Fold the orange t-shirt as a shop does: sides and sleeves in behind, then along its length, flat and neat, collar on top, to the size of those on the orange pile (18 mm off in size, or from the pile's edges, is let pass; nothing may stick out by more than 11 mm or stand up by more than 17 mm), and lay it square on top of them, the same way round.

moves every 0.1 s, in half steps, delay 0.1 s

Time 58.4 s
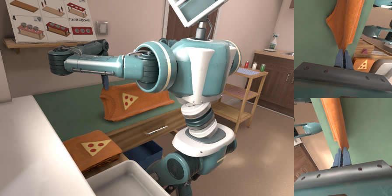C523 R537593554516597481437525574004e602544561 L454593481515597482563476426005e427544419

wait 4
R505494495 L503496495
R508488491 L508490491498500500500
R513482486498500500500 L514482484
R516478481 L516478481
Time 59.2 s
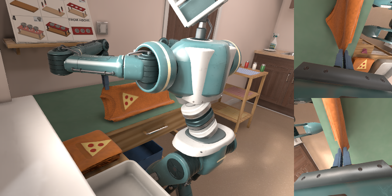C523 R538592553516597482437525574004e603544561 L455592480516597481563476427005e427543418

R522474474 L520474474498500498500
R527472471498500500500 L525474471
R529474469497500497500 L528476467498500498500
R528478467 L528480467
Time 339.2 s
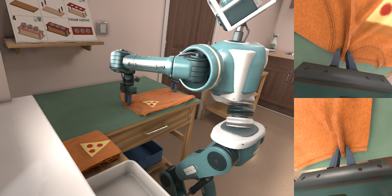C523 R560630589499600500435499576018e628545579 L479631520500600500566500425018e475547451

hold
L500508498498500500497
hold
hold
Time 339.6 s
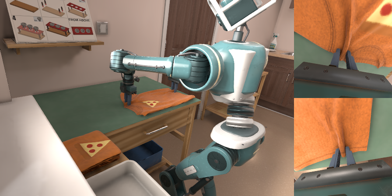C523 R560630589499600500435499576018e628545579 L479631520500600500566500425018e475547451

hold
R502508500498500500491 L500508498500500500491
R502506500498500500491 L500508498500500500491
R502508500500502498491 L498508498500500500495
R500508500500502498495
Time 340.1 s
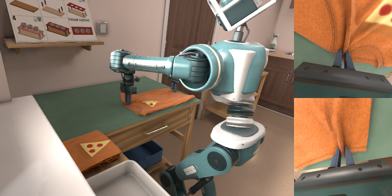C523 R560630589499600500435500576010e628545579 L479631520500600501566500425009e475547450

R500508500500500500495
hold
hold
L500508498498500500490
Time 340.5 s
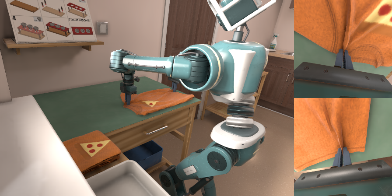C523 R560630589499600500435499576005e628545579 L479631520500600501566500425004e475547450

hold
R502506500
hold
R502508500
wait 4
R502500500 L498502498
R502494500 L498494498
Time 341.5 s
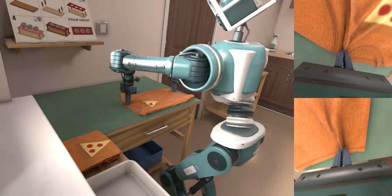C523 R560630589499600500435499576005e628545579 L479631520500600500566500425004e475547450

R502482500 L500482498
R500470500 L500470498
R500458500 L500460498
R502454500500500498500 L500454500500502500500
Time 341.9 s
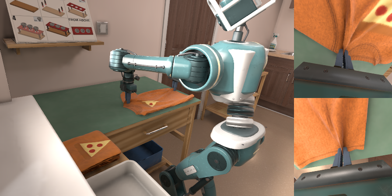C523 R560626589499600500435499576005e629544579 L479627519500600500566500425004e475546449

R500448500 L500450498
R500448500 L498446498
R500446500e504474499 L500446498
R502448500e505470497 L500446498e499470496
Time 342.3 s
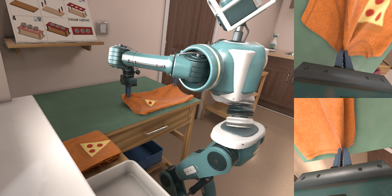C523 R560616589500600500435500576005e631539579 L478617519500600500565500424004e474541447

R502446500 L500446498
R502444500 L500444498502500502500
R500442500503500503500 L502444498503500503500
R500440500505500503500 L500440498505500505500
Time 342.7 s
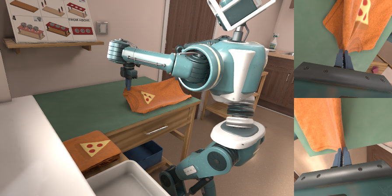C523 R560604589500600500435500576005e633533579 L479605519500600500565500424004e474536445

R502438500505500505500 L501438496505500505500
R502436500505500505500 L502436498505500505500
R504436499505500505500e516468493 L502436498505500505500e503468486
R502434498505500505500 L502436498505500505500e505468487
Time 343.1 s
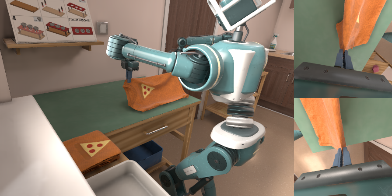C523 R561591589497600504435495576005e636528578 L479592518496600504565506424004e474531442

R502434498505500503500 L503436497505500503500e505472487
R502436498505500503500 L502436498505502503500e504476489
R502436498507500506500 L500436498505500505500e504474489
R502438498507500506500 L500438498505500505500
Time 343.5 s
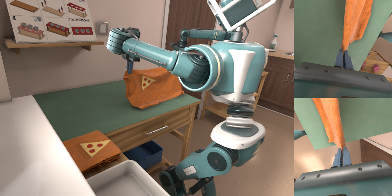C523 R561577589494599508435490575005e639522577 L479578518493599508565511424004e475525439

R502440498505500505500 L500440498505500505500
R502444500505500505500 L500444500505500505500
R499444504507500506500 L497444503509500506500
R496444507509502506500 L494442507510502508500
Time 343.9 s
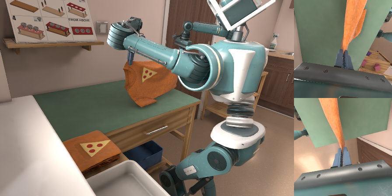C523 R562564589489599512436484575005e641518575 L479565518489599512564516425004e476520437

R491442512510502508500 L488442516510502508500
R488440518512502509500e498474489 L485440523510502508500e512474509
R485440523512502509500e494474489 L479442530510502510500e514474513
R482442527510502508500e490478490 L476442534512502511500e513478517
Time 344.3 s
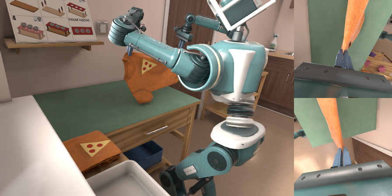C523 R560552591484597520438475574005e642513573 L477553521484597519562525426004e478516438

R479448530510502510500 L474448537512504509500e511480523
R477452532512502511500 L471452541510504508500
R476460534512502509500 L471460541510502508500
R478468534510502508500 L471468539512502509500
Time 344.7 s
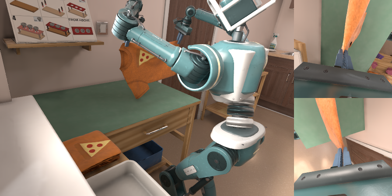C523 R556540597478594528441465573005e639509572 L471541529478594527558535427004e481511442

R479478532510502508500 L474478537512502509500
R479488530510502508500 L476486536510500508500
R479494530509502506500 L476492534509500508500
R479496530507500506500 L476496534507500508500
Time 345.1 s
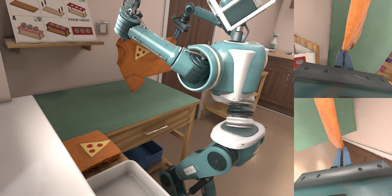C523 R551535604473590535444456570005e636508571 L466536537473590535556544429004e482511447

R477494532507500506500 L476496534507500506500
R477496532509500506500 L476494534507500506500
R476496534509500506500e484498499 L476496534509500506500
R478498534507500506500e484500499 L476498534509500506500
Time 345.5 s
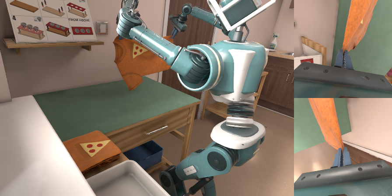C523 R546534611470587539446450568005e632509571 L461535544469587539553549431004e483511452

R476496534507500508500e480502500 L474496533507500506500
R474498535507500506500 L474496535507500506500
R474498537507500506500 L476498536507500506500
R474500535507500506500 L476500534507500506500
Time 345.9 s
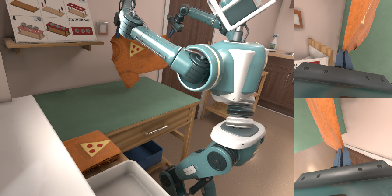C523 R541534618466584543448445566005e627510571 L455535551466583543551555434004e485512457

R477500532507500506500 L479498530507500506500e510502521
R482498527507500506500 L482498527507500506500e510498519
R485498521 L486498519
R488498516503500503500 L491498514503500503500
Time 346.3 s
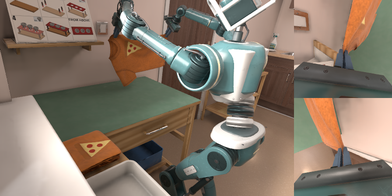C523 R537534625463580547450440563005e622511571 L451535558463580547549560437004e487513462

hold
hold
hold
L500500500
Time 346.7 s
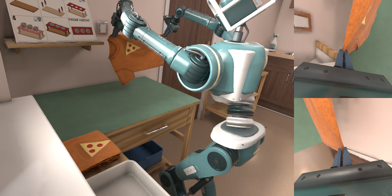C523 R535534627462579548451439562005e621512571 L450534560462579548549561438004e488513464

hold
hold
hold
hold
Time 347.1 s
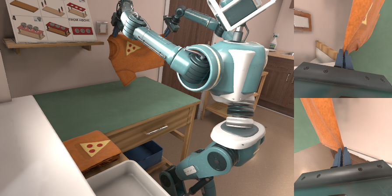C523 R535534627462579548451439562005e621512571 L450534560462579548549561438004e488513464

hold
hold
R500502500 L500502500
R502504500 L500504500
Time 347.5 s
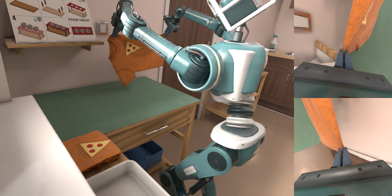C523 R535533627462579548451439562005e621512571 L450534560462579548549561438004e488513464

R502508500 L498508500
R502512500 L498510498
R504514501 L499514496
R506516499 L501516496
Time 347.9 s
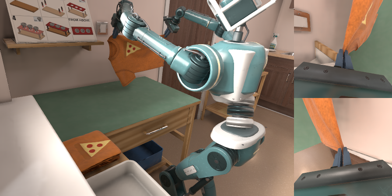C523 R535535627462579548451439562005e621513571 L450536560462579548549561438004e487514463

R507520497 L503518495
R506522493 L506520493
R511522486 L507522487
R517522479e532498505 L514522481
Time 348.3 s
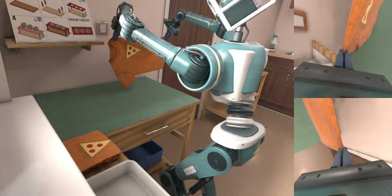C523 R537539627462579548451439562005e624514573 L450540558462579548549561438004e485515461

R522522474498500500500 L520524472500500498500
R525524469 L526524467498500498500
R526528467 L524528466
R525528469498500498500 L523528468
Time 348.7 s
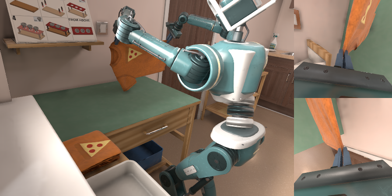C523 R541544621462579548451439562005e632515574 L454545553463579548549561438004e482517454

R523530470 L523532470
R523532470 L523532470e489504465
R523534470 L523534470498500500500
R525534471 L521534470
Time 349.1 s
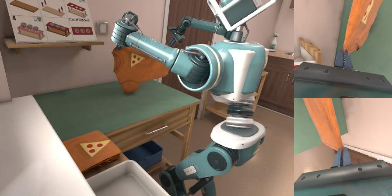C523 R546551614463580547450440563005e639517575 L459552546463580548549560437004e479519446

R523536470 L521538470
R523538470e527506500 L523540470
R523540470498500498500 L523538470
R525538471 L523538470
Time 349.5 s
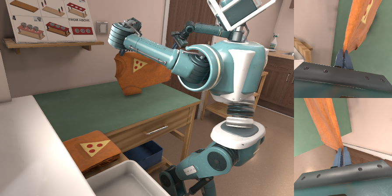C523 R551559608463580547450440563005e645519575 L464559540463580547549560437004e477521440

R525540471 L523540470498500498500
R525540471 L523540470
R525540471498500500500 L523540468
R523540470 L523540468498500500500e497508477
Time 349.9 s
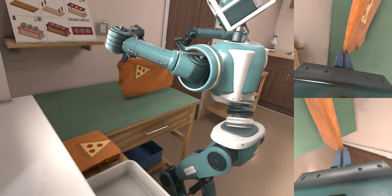C523 R556567601464581547450441563005e650522575 L469568534464581547550559436004e475524434

R525540469498500498500 L521540468
R525542469497500497500 L523540468498500500500
R525542469 L524544466
R525544469498500498500 L523544468498500498500
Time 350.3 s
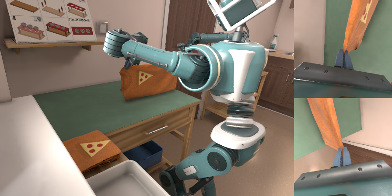C523 R561575595464582545449443564005e655525575 L474576527465582546550558436004e474527429

R525544469498502498500e516508499 L523544468497500497500
R525546469 L523546468
R525544469498500498500 L523544468498500500500
R526546467 L526544467498500500500
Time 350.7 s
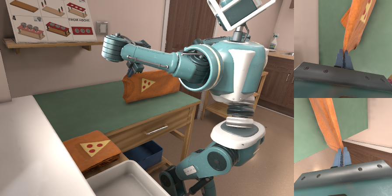C523 R566585588466583544449444565005e658528575 L479586520466583544551556435004e473530425

R526544467498500498500 L526544467
R525544469497500497500 L523546468498500498500
R525542469 L523544470497500497500
R525544469 L523542468e500508490
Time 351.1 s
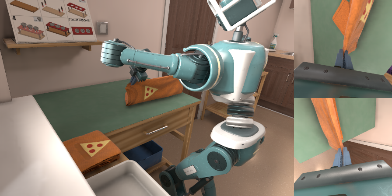C523 R572594581467584543448446566005e661532575 L485595513467584543552555434004e473535422

R525542471498500500500 L523540468498500500500e500510490
R523540470497500497500 L523540470
R520538472 L520540472498500498500
R520538472498500498500 L520538474497500497500
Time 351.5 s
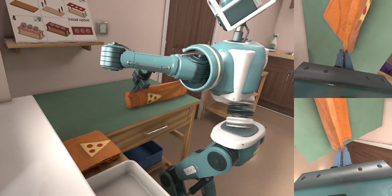C523 R577603574467585541447447567005e662536575 L490604506467585542552553433004e473538420

R522536474 L520536474
R522536474497500497500e502512500 L520534474497500497500
R520534476495500497500e498510500 L520532474495500497500
R518532475495500495500e495508503 L520532476495500497500
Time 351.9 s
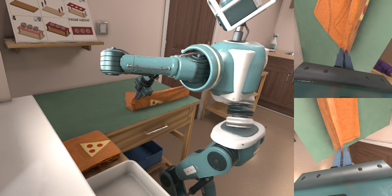C523 R581611568469586540447449568005e663539575 L494612500469586540553551432004e473541418

R518530475495500495500 L517532477495500497500
R517530477495500497500 L517530477495500497500
R517530477495500497500 L517530477495500497500
R517528477495500497500 L517528479495500495500
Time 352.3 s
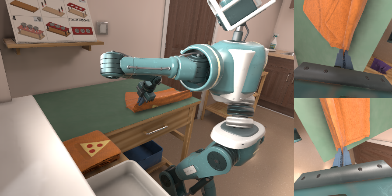C523 R585617563471589536445454569005e662542576 L498618495471588537554547430004e473544418

R514524481497500497500 L514524483
R512520484497500497500 L511518486497500497500
R508514490e502516498 L508514490e500502502
R506510493498500498500e502516498 L506510493
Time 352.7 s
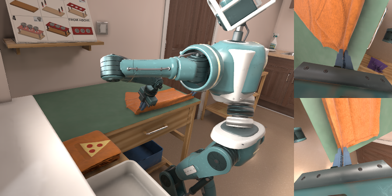C523 R588623559473590534444457571005e662544576 L501623491474590534556543429004e473547418

Re506510499 L505506495
R500500498
hold
hold
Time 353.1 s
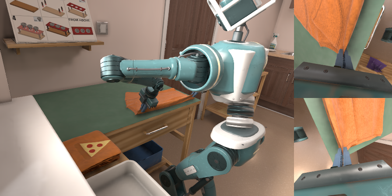C523 R589624558474591533444458571005e663547576 L502625490474590534556543429004e473547418

hold
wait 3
B493500500
B483500500
L500498498500500500500 B476500500
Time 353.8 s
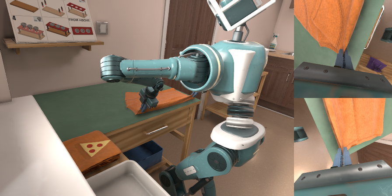C523 R589624558474591533444458571005e663547575 L503625490474591533556542429004e473547417

B482500500
hold
hold
hold
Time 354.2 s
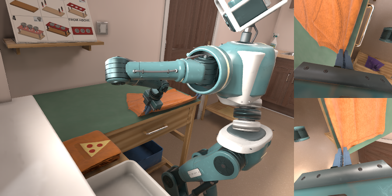C523 R594624552474591533444457571005e668547569 L508624484474590534556543429004e478547412

hold
hold
hold
hold
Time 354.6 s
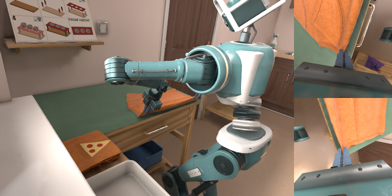C523 R593624552474591533444458571005e667547570 L507625485474591534556543429004e478547412

R500502500 L500502500
R500506500498500500500 L502504498498500500500
R500508498 L502506498497500497500
R500506498498500498500 L500506498
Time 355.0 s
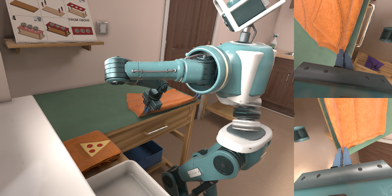C523 R593625552474591533444458571005e667547570 L507625484474591533556542428004e478547412

L500504500
hold
hold
hold
R500500500500500500517 L500500500500500500518
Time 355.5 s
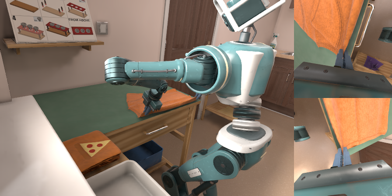C523 R593625552475591532443459572005e667547570 L507626484475591532556541428004e478547413

hold
hold
hold
hold
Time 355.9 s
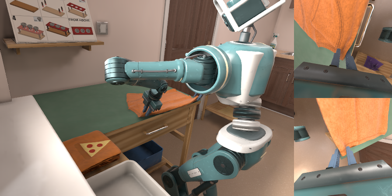C523 R593625552475591532443459572022e667547570 L507626484475591532556541428022e478547413

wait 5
R500498498498500500500 L500498498498500500500
R503496497497500497500 L503496497497500497500
R503492495495500497500 L505492495495500495500
R506490493493500494500 L506488491493498494500
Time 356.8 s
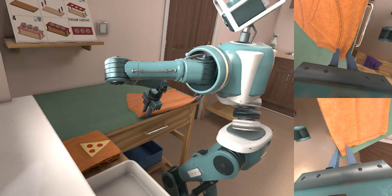C523 R594625552476592531443461572022e667547570 L508626484476592531557540428022e478547413

R506484491491500494500 L506482491489498494500
R506478493490500492500 L506478491490500492500
R505474495488500491500 L504476493490500492500
R503472497488500491500 L503474495488500491500
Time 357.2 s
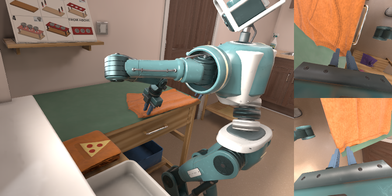C523 R595621550480595525441468574022e668544570 L509622482480595525559532426022e478544412

R501470496488500491500 L502470498488500491500
R500468498488500491500 L502466500488500489500
R500462500488500489500 L500462500488500489500
R500458502488500489500 L500460500488500491500
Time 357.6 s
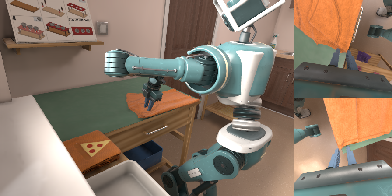C523 R595615549486598516440479577022e669541569 L509616482487598517561521424022e478540412

R498462502490500492500 L500462500488500491500
R498466502491500494500 L500466502491500492500e503476507
R500474500493500494500e496482499 L498474502493500494500e501480504
R500480500 L500480502495500497500
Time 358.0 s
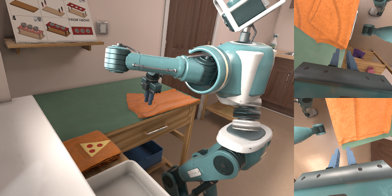C523 R595607550493599509439488578022e668537569 L509608482493599509562511422022e478536413

R500490502498500498500 L500490500
hold
hold
hold
